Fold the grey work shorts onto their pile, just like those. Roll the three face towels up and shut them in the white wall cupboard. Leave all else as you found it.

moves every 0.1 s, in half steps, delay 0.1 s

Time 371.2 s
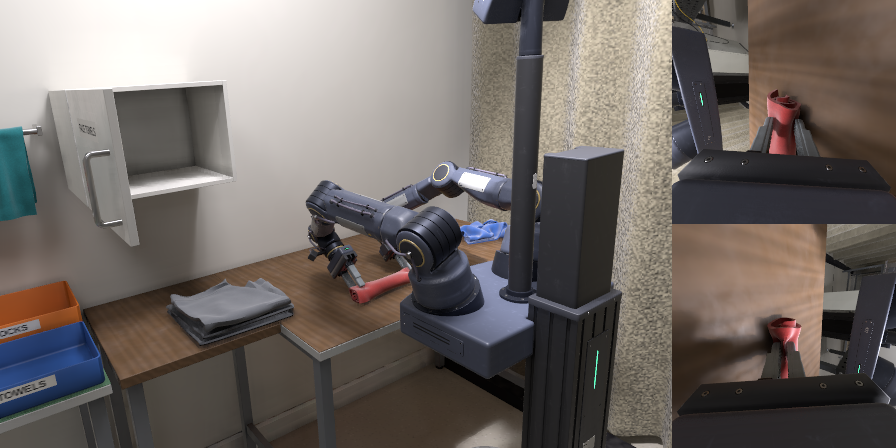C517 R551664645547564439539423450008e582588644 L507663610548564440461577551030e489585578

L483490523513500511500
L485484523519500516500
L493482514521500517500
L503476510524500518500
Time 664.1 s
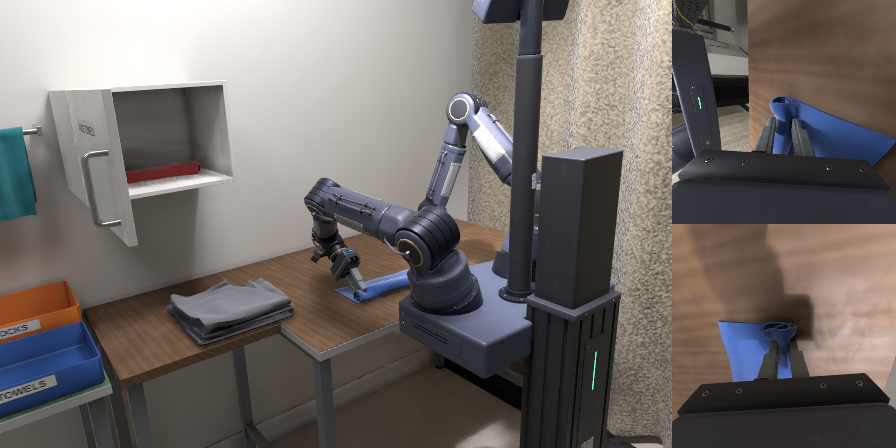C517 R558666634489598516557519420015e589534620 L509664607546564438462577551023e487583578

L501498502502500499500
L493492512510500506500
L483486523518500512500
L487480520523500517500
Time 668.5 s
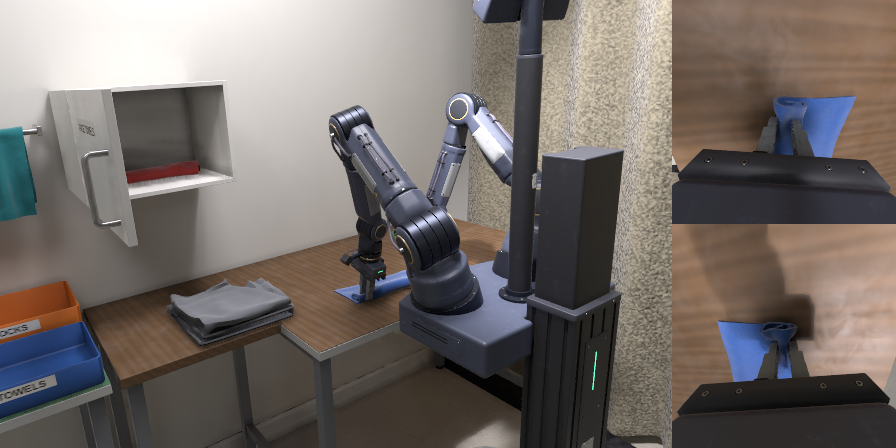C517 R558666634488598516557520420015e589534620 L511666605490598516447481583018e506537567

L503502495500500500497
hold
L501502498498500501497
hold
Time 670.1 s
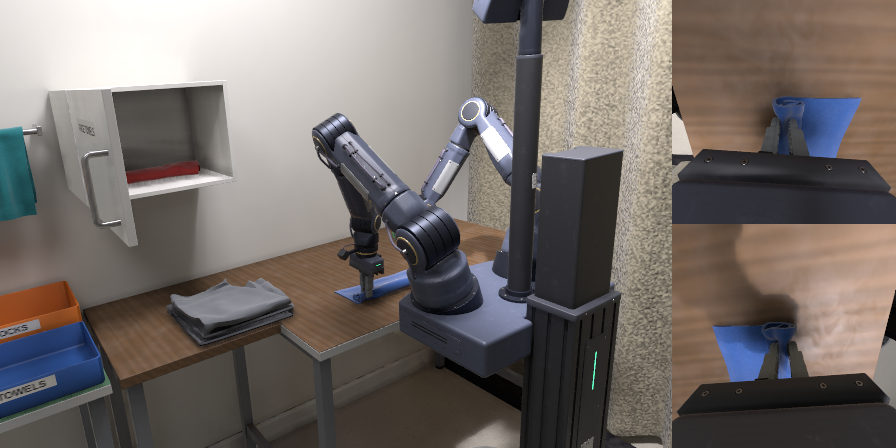C517 R559665634502600498557497418013e602542635 L512665603501600498444503583012e493543562

R503492495468500480500 L507490488470496479500
R501492496470498479500 L508490490470496479497
R501490498470498479497 L506490492469496477500
R501490498469496477500 L504492493469498477500
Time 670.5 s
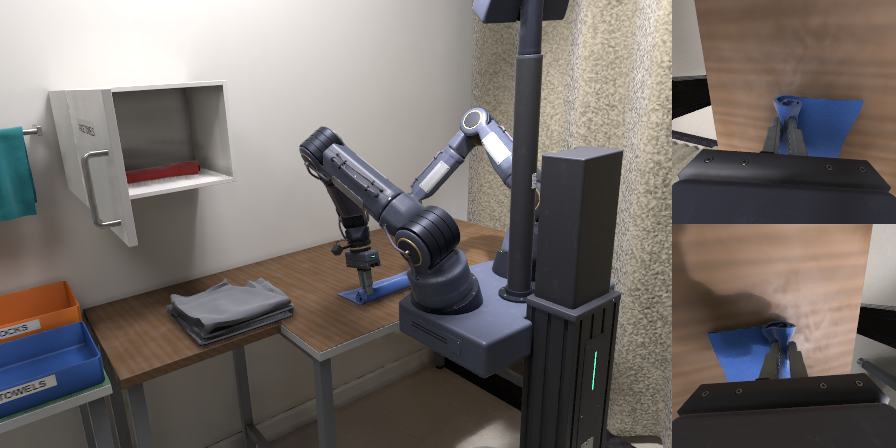C517 R559663634517596477555471421011e603551641 L513663602516596477445528578009e487551563

R502490499469496477497 L504492493469498477500
R500492500470496479500 L505490495469496477500
R498492501470498481500 L503490497471496479500
R498492501470498479500 L501492498471498479500
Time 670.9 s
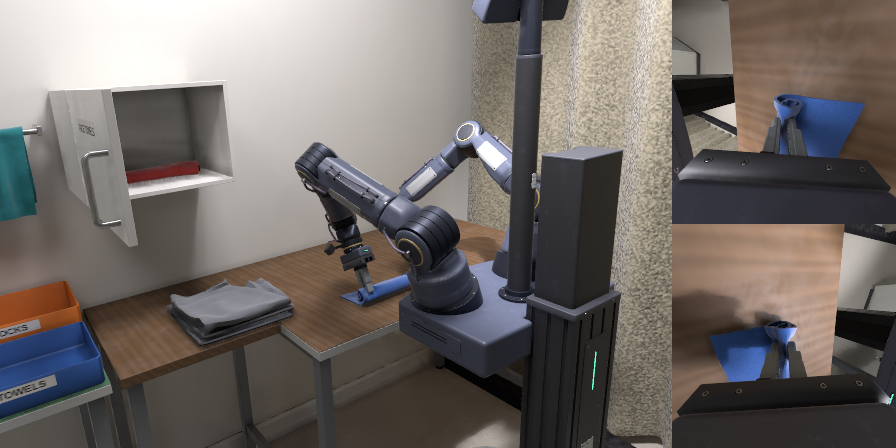C517 R559662634531585458550447432011e599561645 L514661601532585458450553568009e484560567

R497492503471498479500 L500494500470498479500
R495494505471498479500 L497494503470498479500
R494496508471500479500 L495496505471500479500
R494498510471500477500 L492498508471500479500
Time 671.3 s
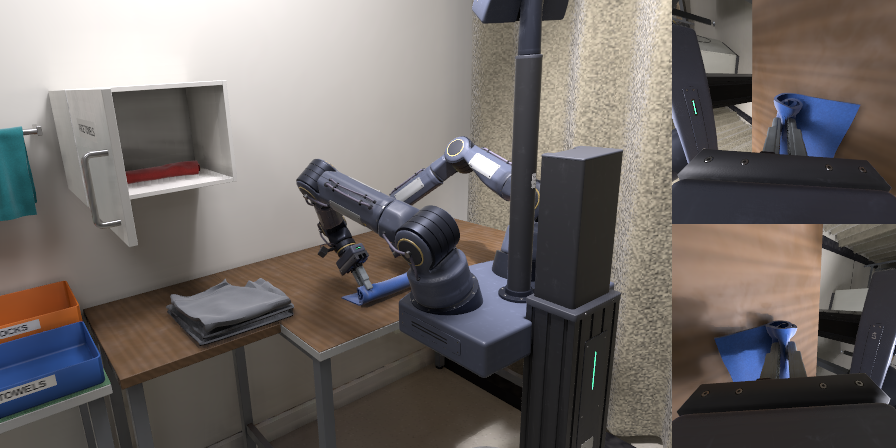C517 R557660636544568442541427445010e591574646 L513660602544568442459573555009e484573573

R493500512473500478500 L491500513472502481500
R493504512482500486500 L490504515482502488500
R493508512 L490508515
R491508513502500501500 L489508513502500501500
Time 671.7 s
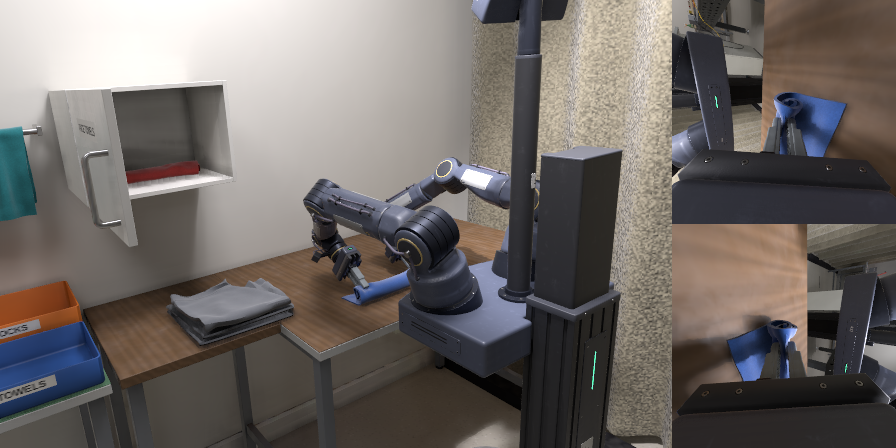C517 R556661639550555433533417456010e585587644 L511661606550556434466583545009e488584579

R489512513507502504500 L489512513505500505500
R488514516512502507500 L486514516511502509500
R490514515513500509500 L488514516513502511500
R494508510510500508500 L492508510
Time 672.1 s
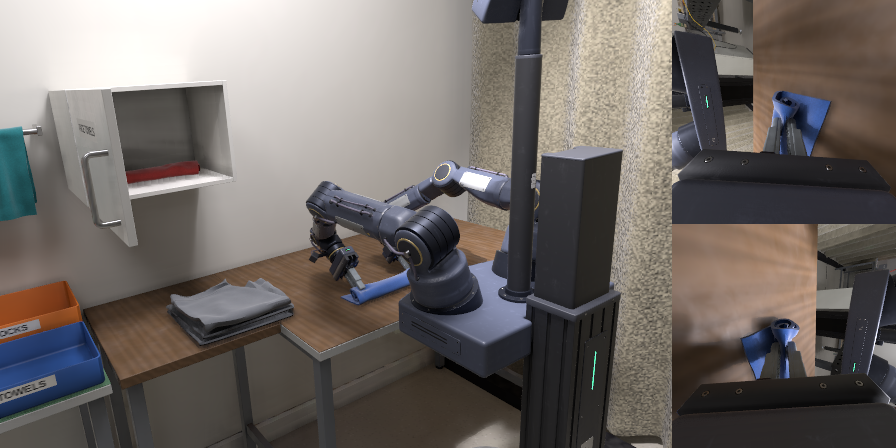C517 R553664642547562437536422450010e584587644 L508664609546563437463578550009e489585580

L499504502505500503500
hold
hold
R502500499500500500517
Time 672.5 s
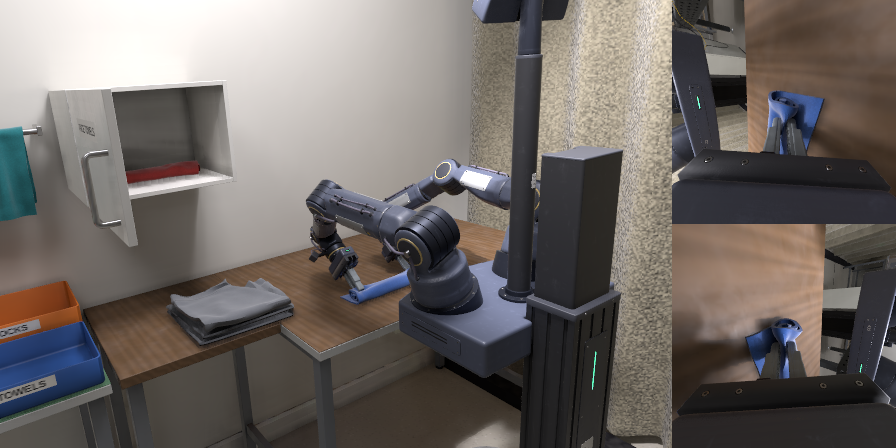C517 R553664642546564438537423448010e584587644 L508664609545564438462577552009e489584579

hold
hold
hold
hold
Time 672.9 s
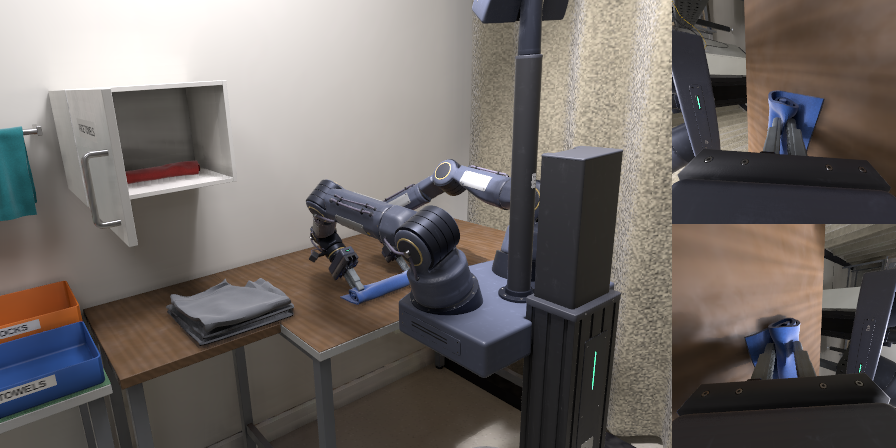C517 R553664643546564438537423449027e584587644 L508664609545564438462577552009e489584580

hold
hold
R503498495
R504494493501500502500
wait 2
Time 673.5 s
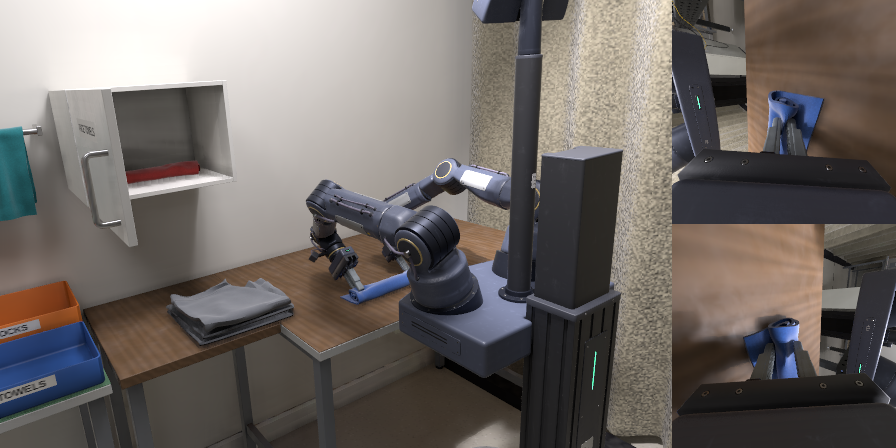C517 R553664642545564438538423448027e585585645 L508664609545564438462577552009e489584580

hold
R500496500
R492492510508500506500
R483488521518500512500
R484482519523500517500
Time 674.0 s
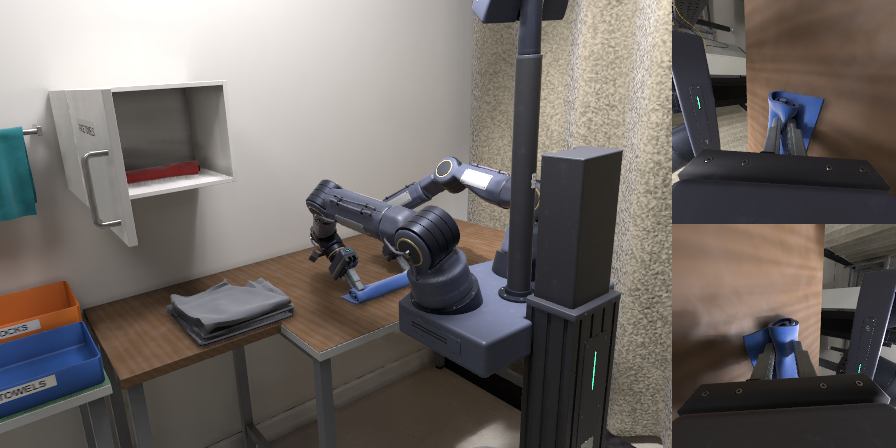C517 R552663644544567440540426446027e585582644 L508664609545564438462577552009e488584579

R492478510526500518500
R501472502528500519500
R503470497529500521500
R505472495529500521500
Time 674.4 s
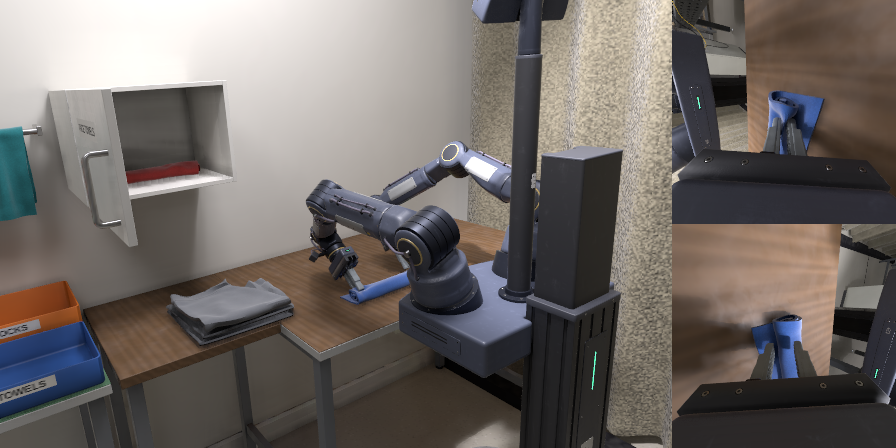C517 R550658646534582454548443434027e593566644 L508664609545564438462577552009e488584579

R505478495529500521511
R506488492529500521500e542440488
R508496490528500519500
R511500487529500521500
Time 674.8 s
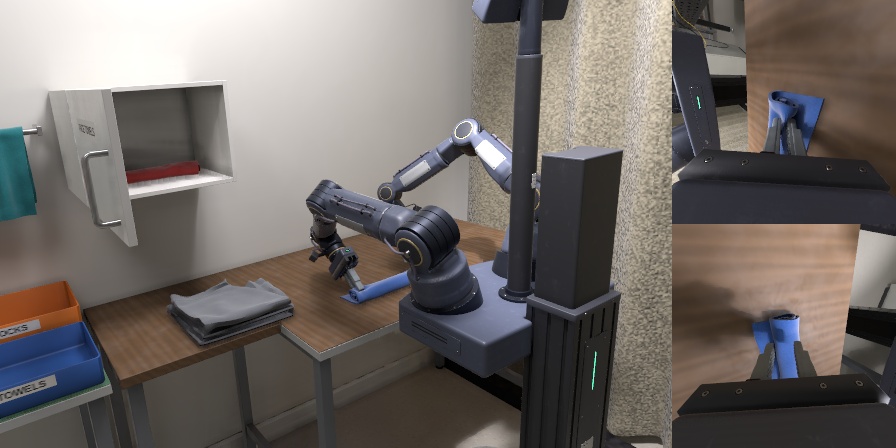C517 R551655644520594472556466424027e601552642 L508664609546564438462577552009e489585580

R510500485529500521500
R514500482529500521500
R515502477528500519500
R517502477528500519500
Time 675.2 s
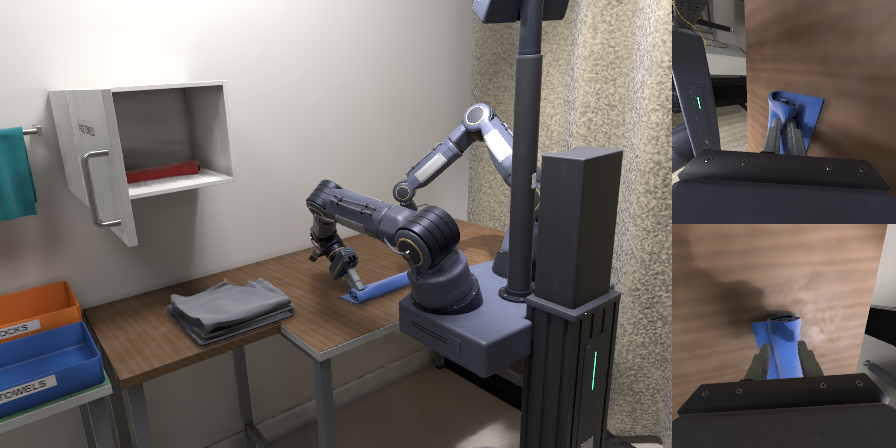C517 R554655641506600492559490420038e606541636 L508664609545564438462577552009e489585580

R516500475526500520500
R512498482518500514500
hold
hold
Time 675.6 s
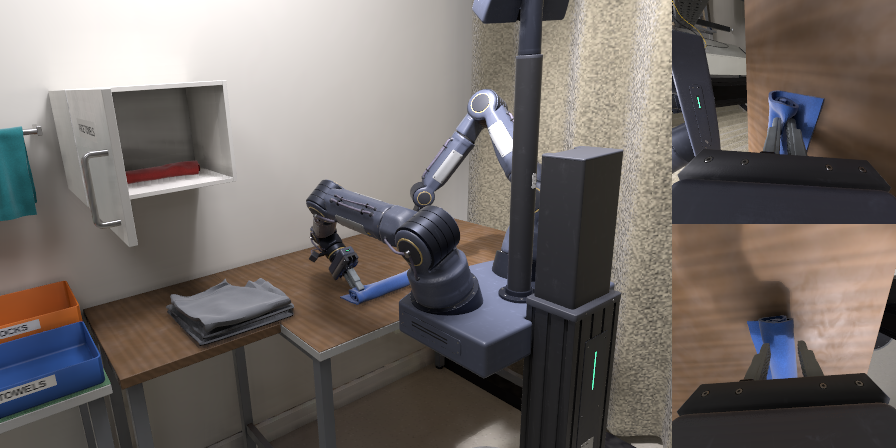C517 R556656637495600508559509420038e606534629 L508664609545564438462577552009e489585580

hold
R501498498
R501500498
R501510498503500503500
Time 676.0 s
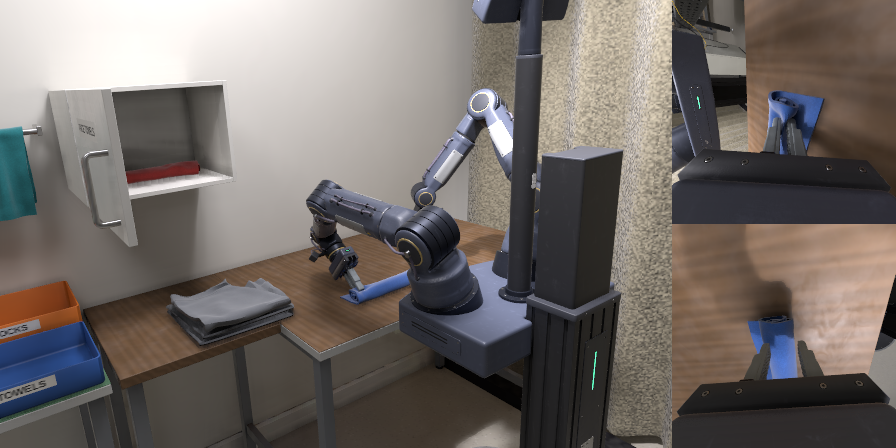C517 R556656638495600507559509420038e606534629 L508664609545564438462577552009e489585580

R499520498508500506500
R499526496508500506500
R499526496505498505500
R501526498
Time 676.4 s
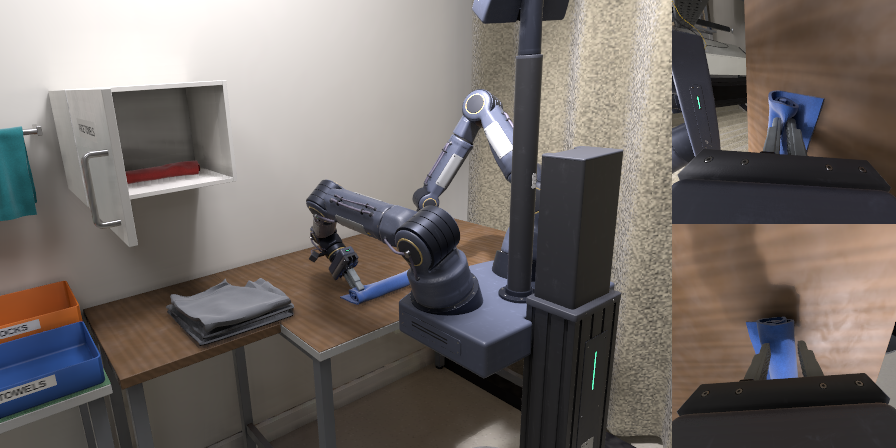C517 R556661637491599512559515421038e601535628 L508664609545564438462577552009e489585580

R500526500
R500526500
R498524501
R500516500
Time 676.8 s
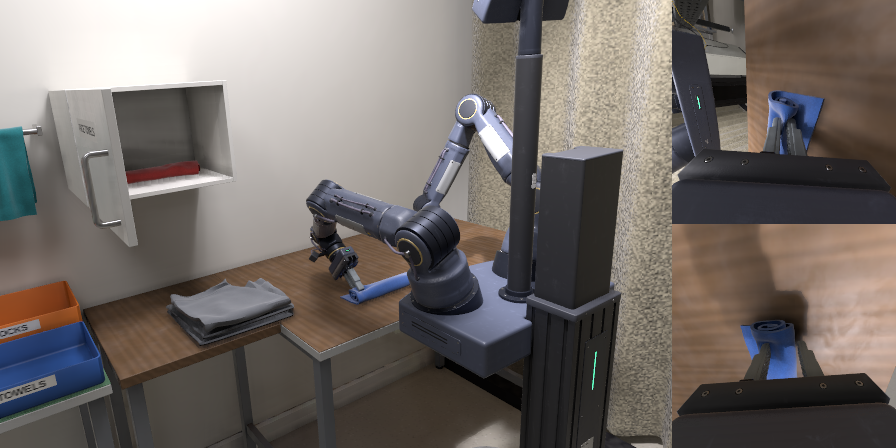C517 R556666638490599512559515421038e597538629 L508664609545564438462577552009e489585580

R502508499500502500497
hold
R505504496502500499500
hold
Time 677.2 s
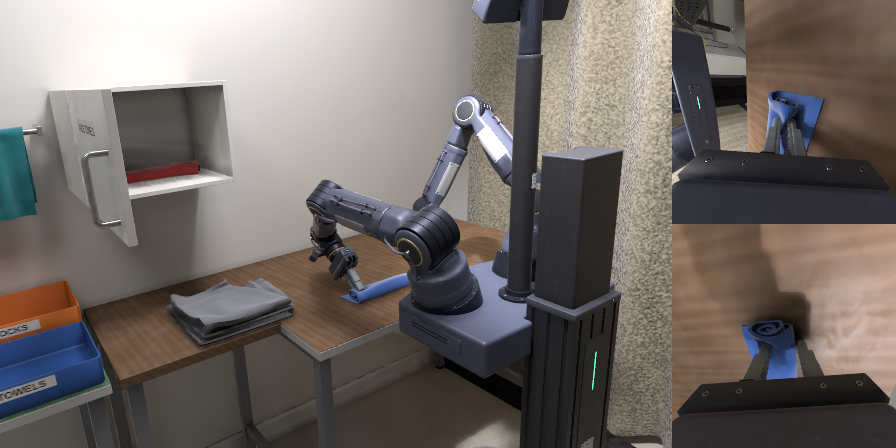C517 R555666638489599513559517421036e595538628 L508664609545564438462577552009e489585580

R505504496500500500497
hold
R506502498502500499497
hold
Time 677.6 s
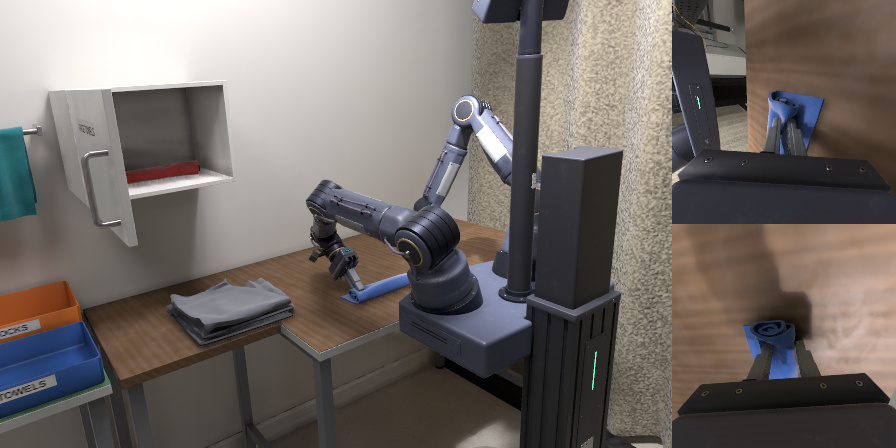C517 R555666638488598514559518421031e594537627 L508664609545564438462577552009e489585580

R503502497502500499497
R503502497
R505502496500502500497
hold
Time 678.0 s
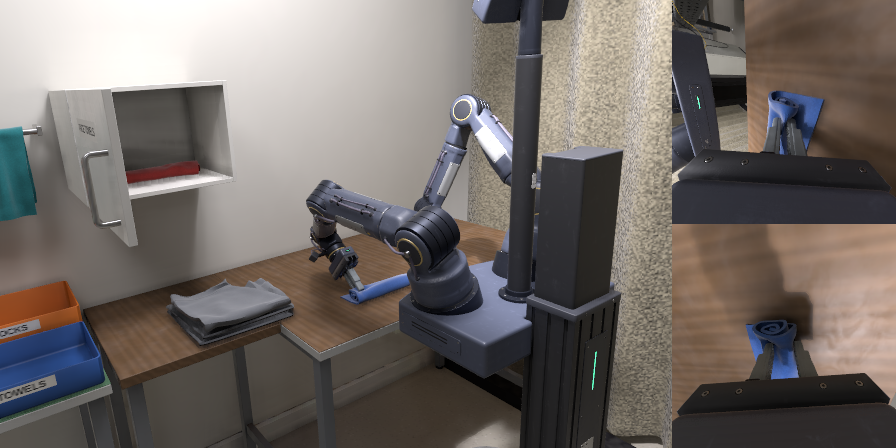C517 R555666638488598515558520421026e593536625 L508664609546564438462577552009e489585580

R505502496499500498497
hold
R503502497499500498497
hold
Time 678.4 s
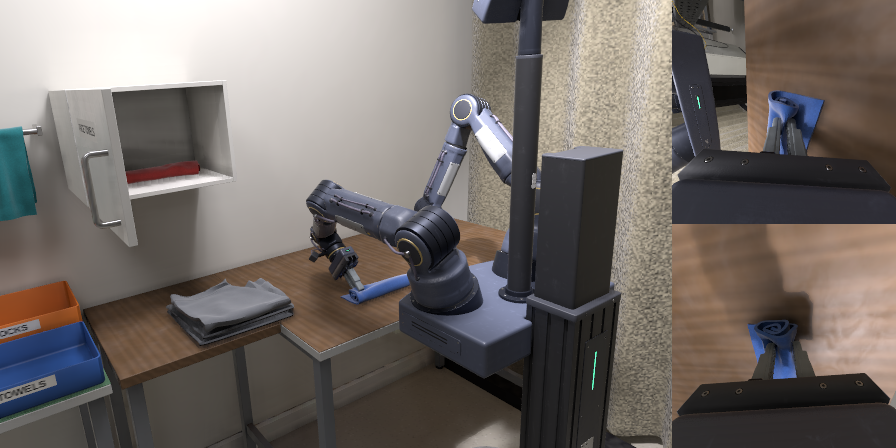C517 R555666638488598515558519421022e593536625 L508664609546564438462577552009e489585580

R503504497500500500497
hold
R503504497498500499497
hold
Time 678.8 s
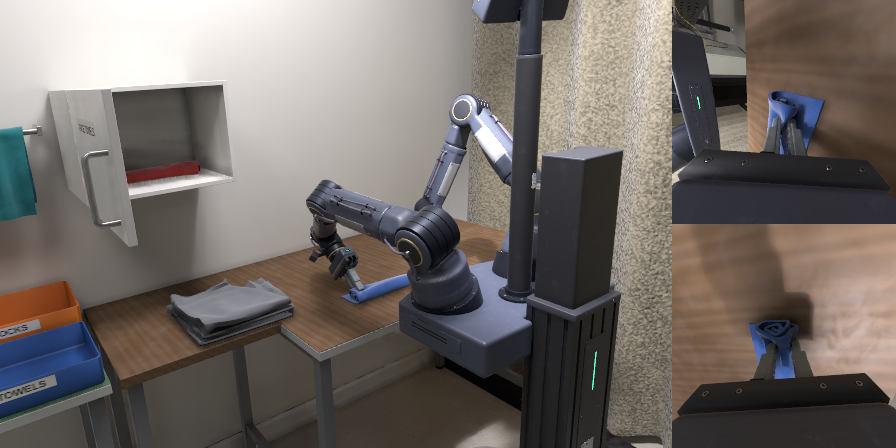C517 R555666638488598515559519421020e593536625 L508664609546564438462577552009e489585580

R504502499499500498497
hold
R505504496500500500497
hold
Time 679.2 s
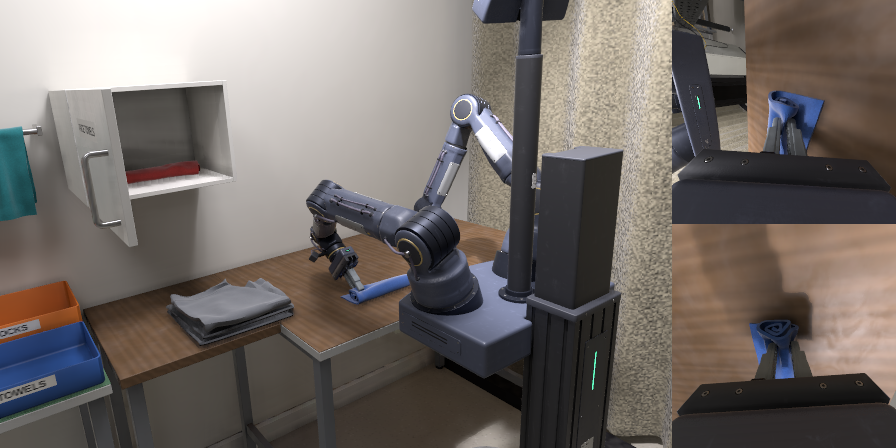C517 R555666638488598515559519421019e593536625 L508664609546564438462577552009e489585580

R505504496499500498497
hold
hold
L499498498500500500517
hold
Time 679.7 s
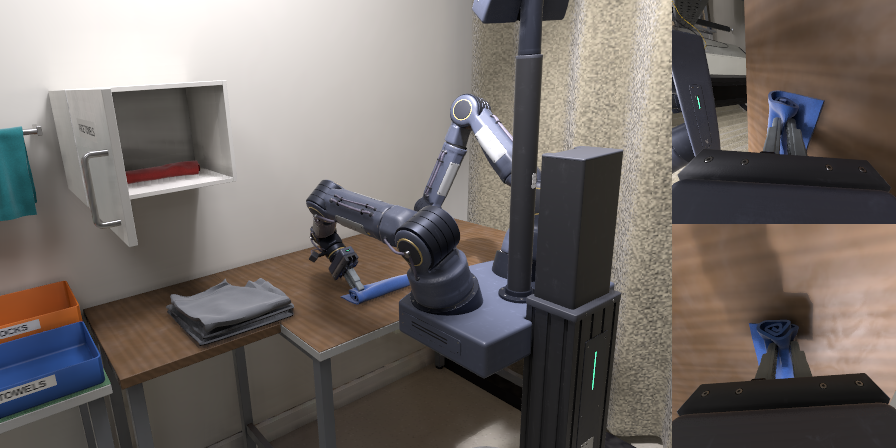C517 R555666638488598515559519421019e593536625 L508664609546564438462577552009e489585580

hold
hold
hold
L503496497
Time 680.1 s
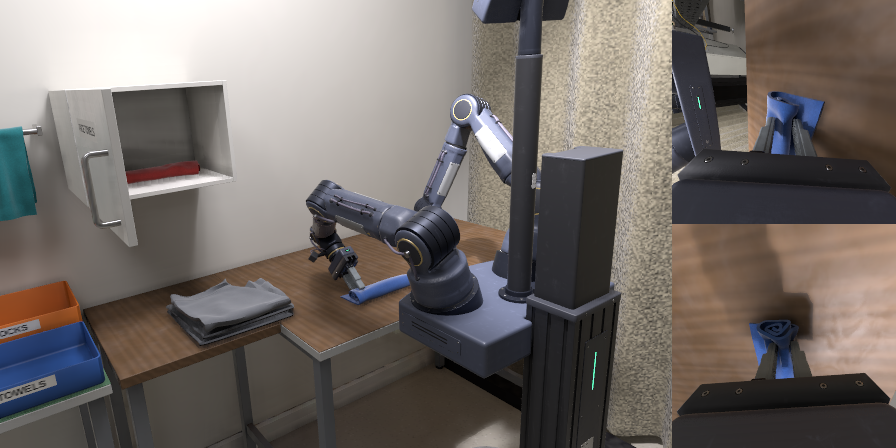C517 R555666638488598515559519421019e593536625 L508664609546564438462577552025e488585579

L505492495
L505492495
hold
hold
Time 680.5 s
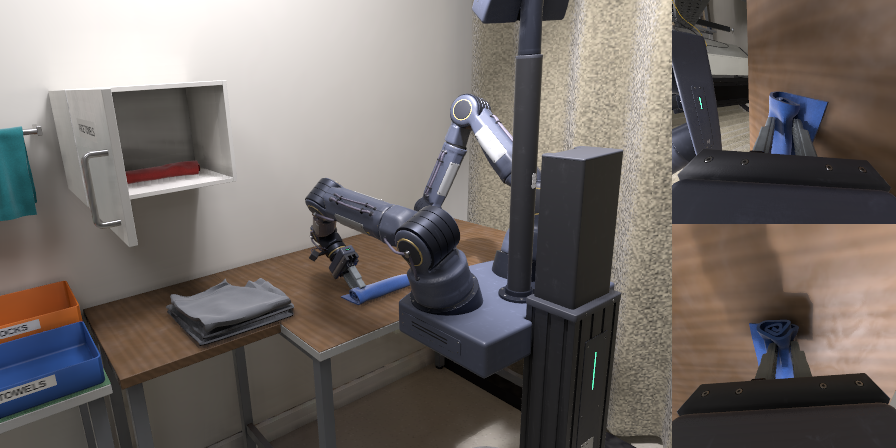C517 R555666638488598515559519421019e593536625 L508663609546564438462577552026e488583579

L500498500
L493494512508500506500
L485488523518500512500
L487482520523500517500
L492478510526500518500
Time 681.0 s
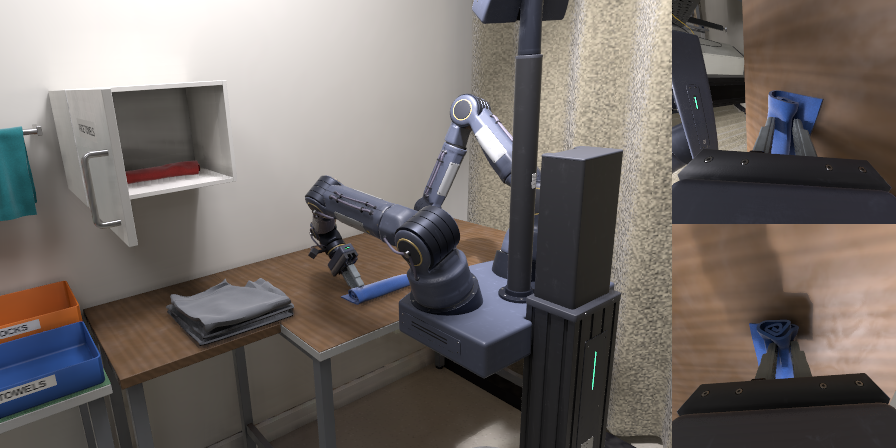C517 R555666638488598515559519421019e593536625 L506662612542571443458570557026e488578578

L499472502526500520500
L501470498529500521500
L505472495529500521500e492426456
L504478493529500521513
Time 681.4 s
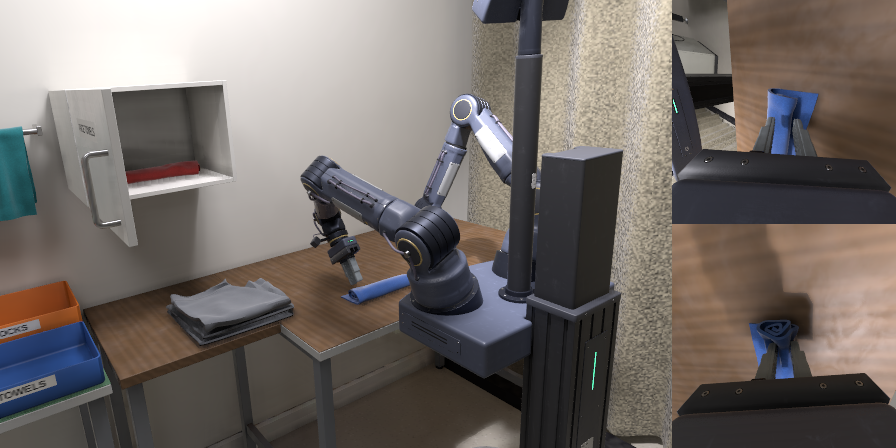C517 R555666638488598515559519421019e593536625 L505657612530586458449552569026e486562570

L506488492529500521500
L508496492529500521500
R504504499 L509500487529500521500
L512500484528500519500
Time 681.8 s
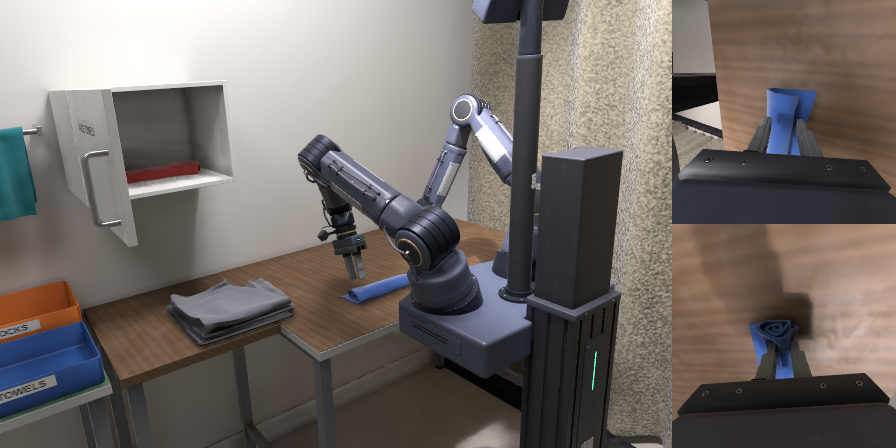C517 R555666638488598515559519421019e593536625 L507655611516596477443528577039e488549562

L514500482528500519500
L515500479529500521500
L518502474529500521500
L520502474526500518500
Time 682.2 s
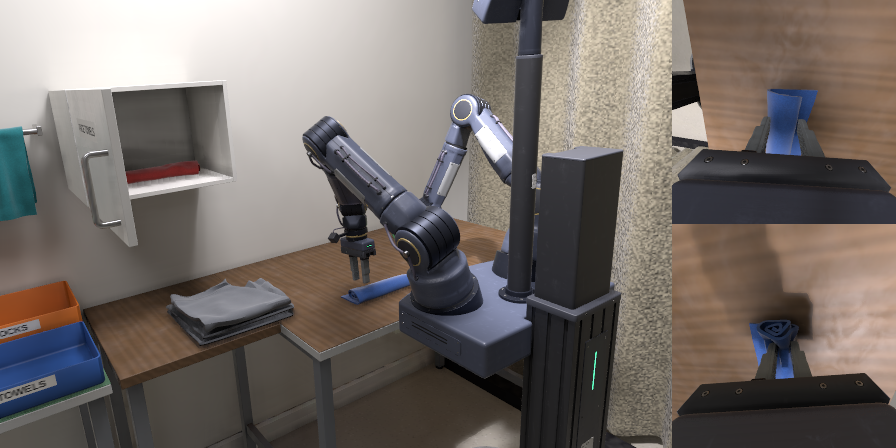C517 R555666638488598515559519421019e593536625 L509655607502600497441503580039e494538557

L514500484517500510500
L507498494507500504500
hold
hold
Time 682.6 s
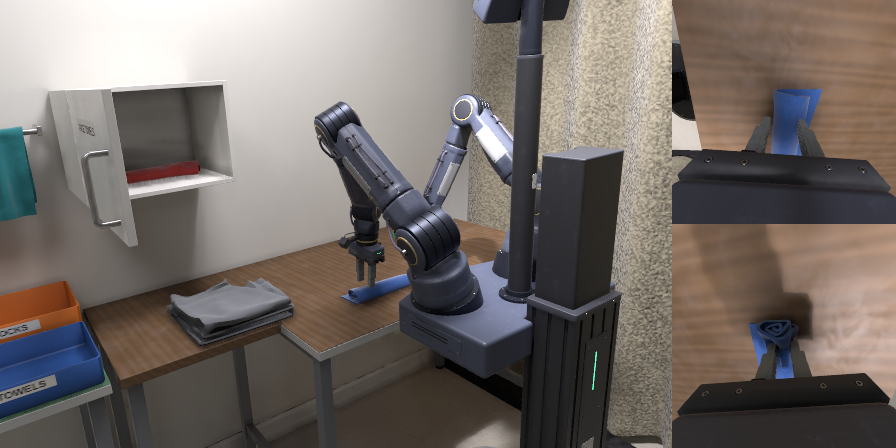C517 R555666638488598515559519421019e593537625 L512655604495600507441491580039e498534557

L500510500503500503500
L500522500506500507500
L500528500508500506500
L500526500505500505500
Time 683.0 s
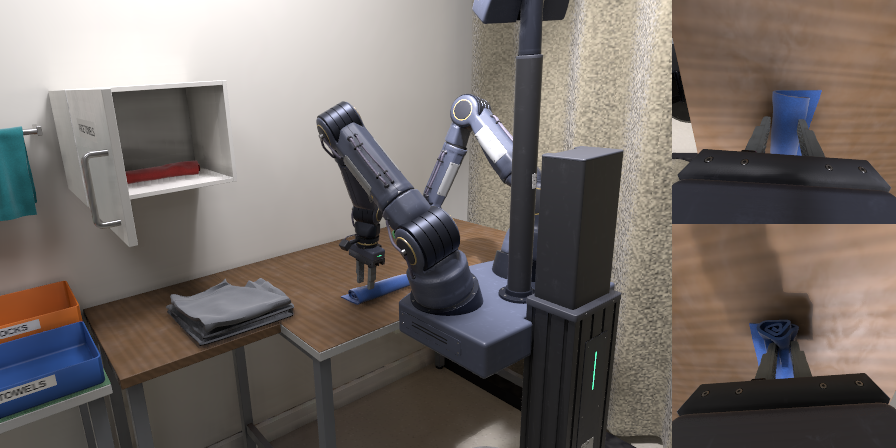C517 R555666638488598515559519421019e593537625 L511659604492599510441487580039e501534560

L500526500
L500526500
L500526500
L500524500
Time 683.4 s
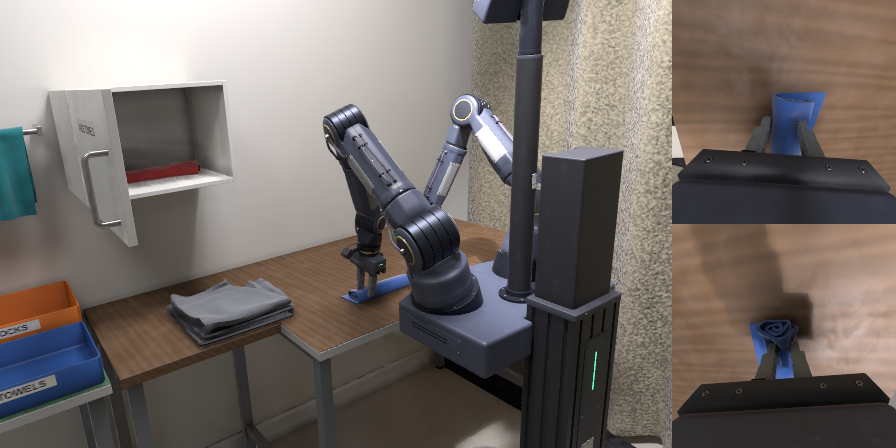C517 R555666638488598515559519421019e593537625 L511664605491599512441485580039e503537565

L500516500502500499500
L500508500502500499497
hold
L501502498
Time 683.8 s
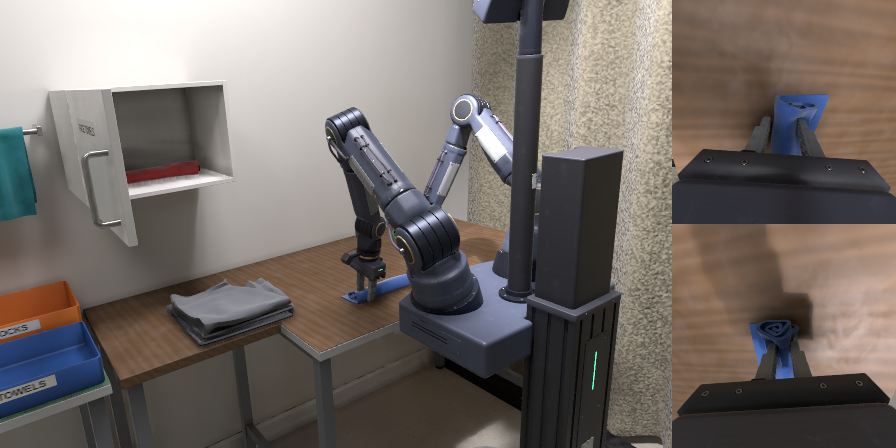C517 R555666638488598515559519421019e593537625 L511667605491599513441484579039e504538567

L501502496501500502497
hold
L503502495500500500497
L501502496500500500500
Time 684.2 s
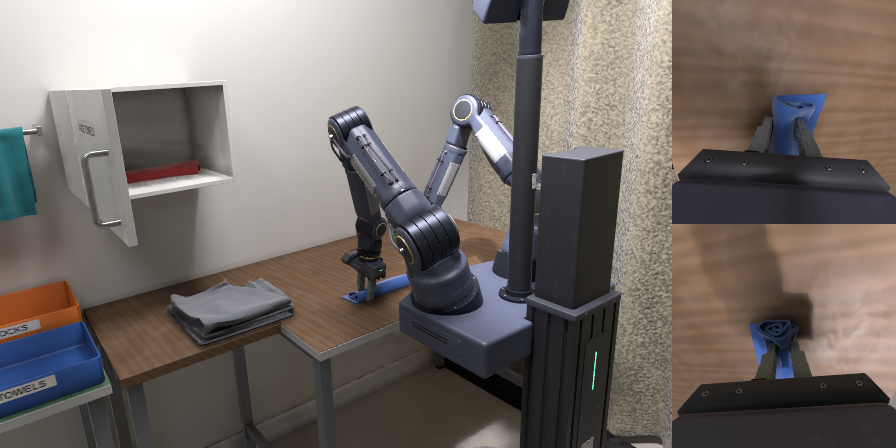C517 R555666638488598515559519421019e593537625 L511667605490598514442483579031e505537567

L501500496501500502497
L503500495501500502500
L503502495500500500497
L501502498500500500500
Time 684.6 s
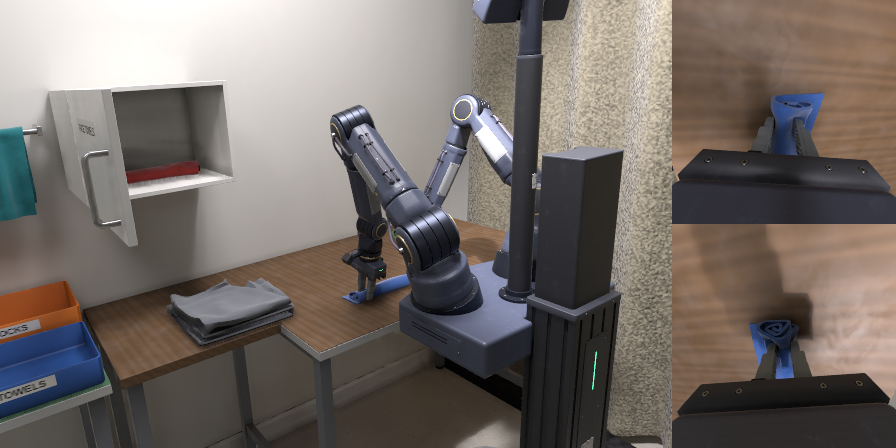C517 R555666638488598515559519421019e593537625 L511666605489598515442481579026e507536568

L501502498500500500497
hold
L501502496500500500497
hold
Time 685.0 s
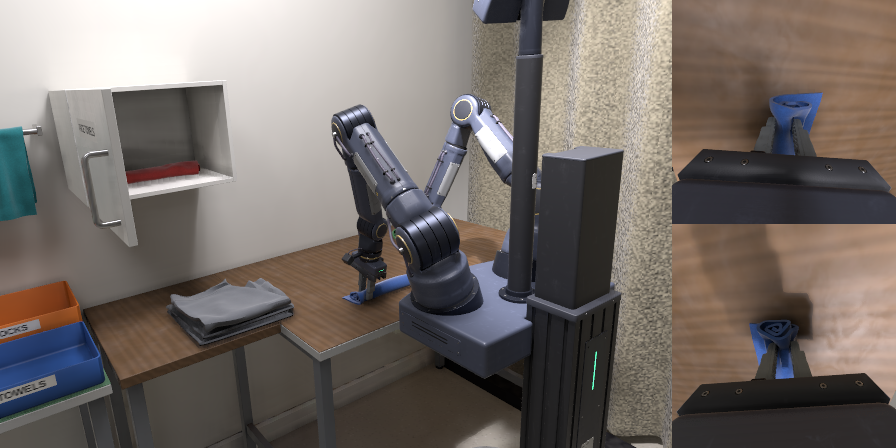C517 R555666638488598515559519421019e593537625 L511666605488598515442481579022e508536568

L501502498498500499497
hold
L501502498500500500497
hold
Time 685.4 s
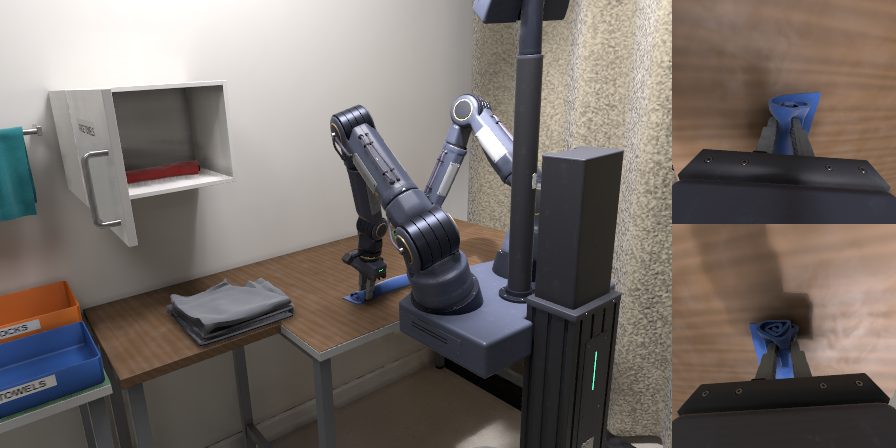C517 R555666638488598515559519421019e593537625 L511666605489598515442481579020e507536568

L501502496500500500497
hold
L501502498499498498497
hold
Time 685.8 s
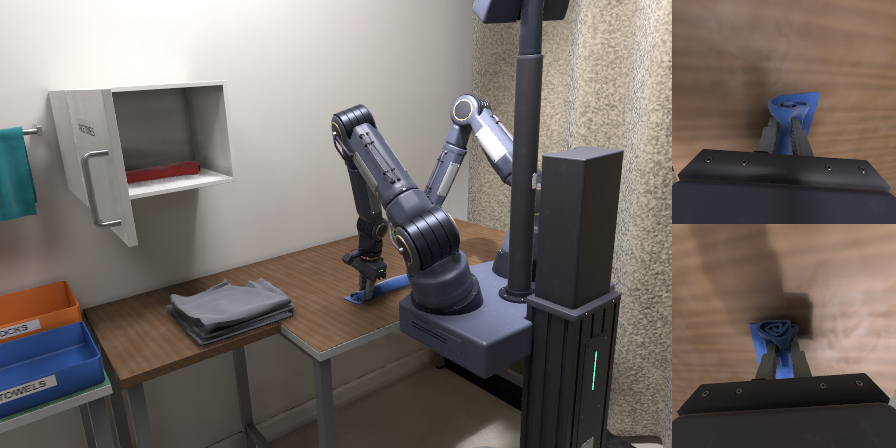C517 R555666638488598515559519421019e593537625 L511666605489598515442481579019e507536568

R506500498492502494500 L501500496491500496497
R507496496481502484500 L502496493480500489500
R509494494474502480497 L504492491472500481500
R509492489469500477500 L505490488471500477497
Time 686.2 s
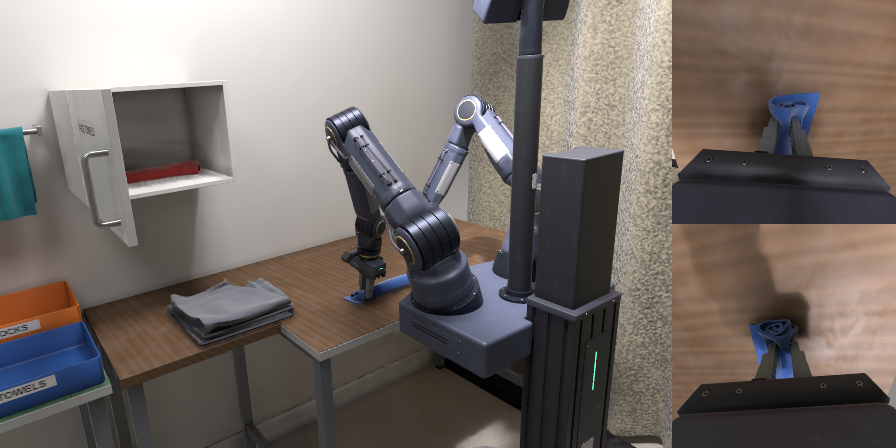C517 R556665638495600508559510420018e601541633 L511666605493600507441490580018e497540564

R509490489469500477497 L507490488471500477500
R508490492469500477500 L508490490471500477497
R506492492470500479497 L506490490469500477500
R506492492470500479497 L504492491469500477497
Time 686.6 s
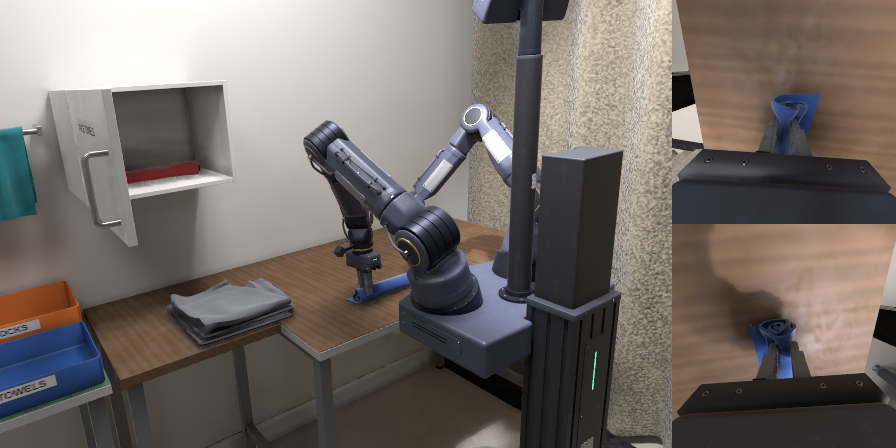C517 R557663636510599487558483420016e604548640 L512663603510599487441516579016e488548562

R504492493471500479497 L504492493471500479500
R505492495471500479497 L503492495471500479497
R503492497470500479497 L503492497471500479500
R503492497470500479497 L503492497471500479497
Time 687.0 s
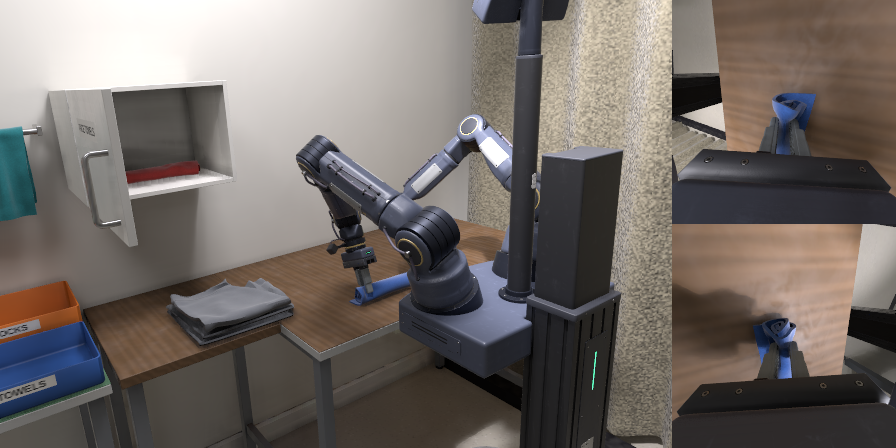C517 R558662635524591467554459426015e601557644 L513662602525591467446541573015e485557565

R501492498471500479500 L501492498471500479500
R500492500471500479497 L499492498471500479500
R499494502471500479500 L498494501471500479497
R499494502471500479497 L497494503472500481500
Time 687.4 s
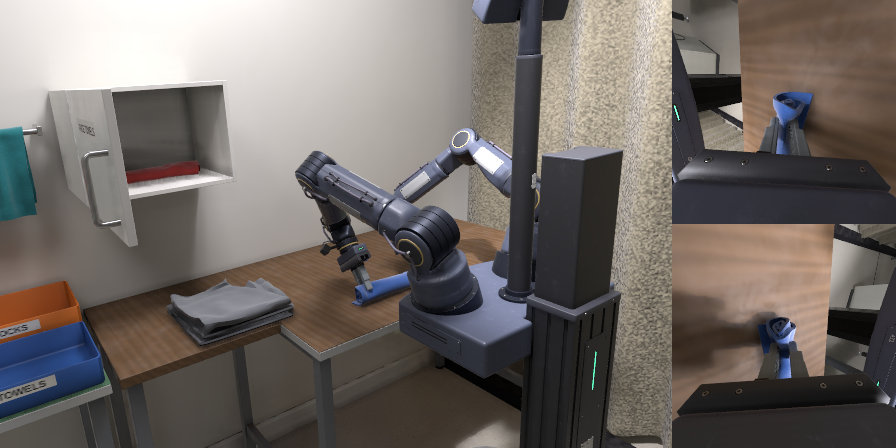C517 R558661635537578449546437437014e595569646 L513660602538578450454563563015e484568571

R495496505471500479500 L495496505470500481500
R494498510472500481497 L494498508472500481497
R493502512477500483500 L492502510477500483500
R493504512487500489500 L491504511485500490497
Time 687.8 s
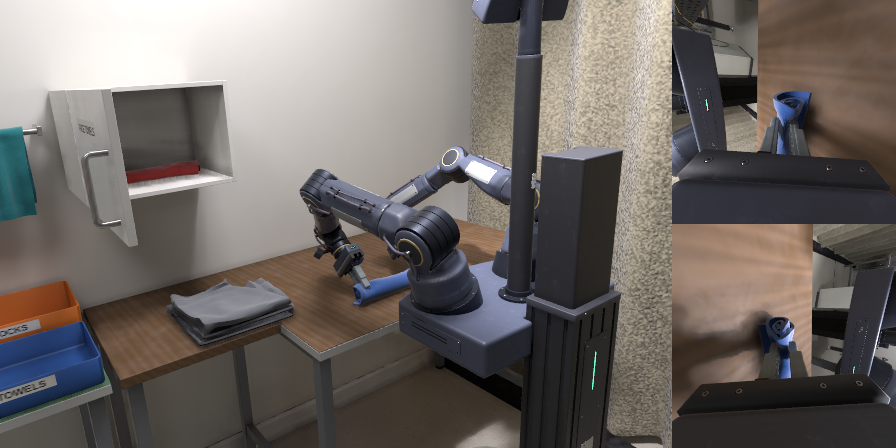C517 R556660637547560435535420451013e587583645 L511660604548560436464580549014e486582577

R491508513495498495497 L489508511
R492510515502498501500 L489512513502500501500
R490514515510500506500 L488514516508500508500
R488514516515500510500 L488514516513500511500
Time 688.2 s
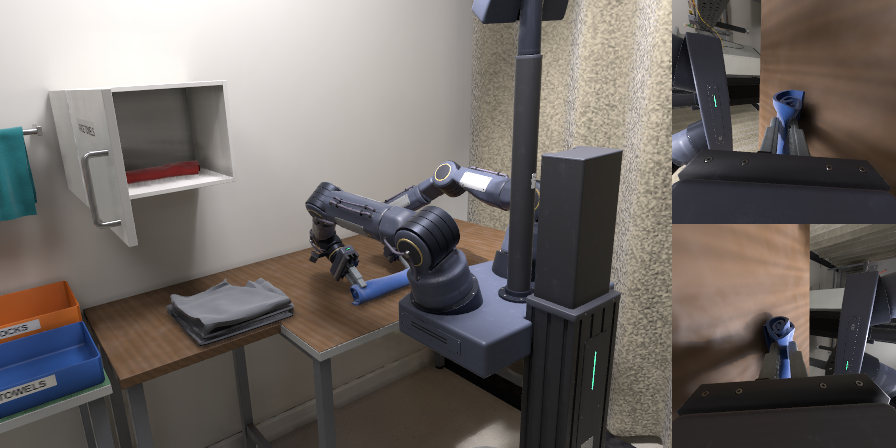C517 R554662641548557434534418454013e584588644 L509662607549557435466582546014e488586580

R491512513513500509500 L491510511513502509500
hold
L500500500
hold
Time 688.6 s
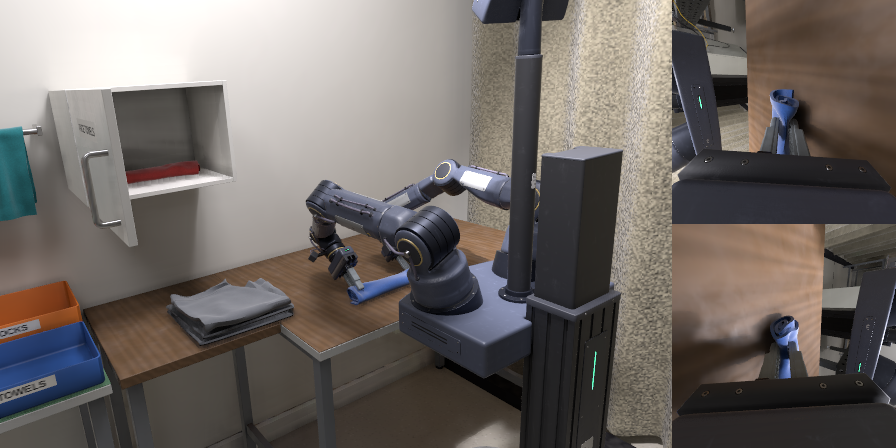C517 R552664643545564438537423449013e584587644 L507664610546564438462577551014e488585579

R502500499500500500517
hold
hold
R501498498
hold
